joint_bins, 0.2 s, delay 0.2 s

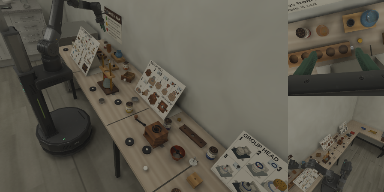R joints -23 42 66 -10 62 43, 672 157 303, 23 -6 -97, -28 -96 0, 84. Torso joints 530. Base. Camera -316 -1477 982, 55 54 -64, 74 -67 7

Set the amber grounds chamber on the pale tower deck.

131 142 130 141 100 72 195 128 128 128 128
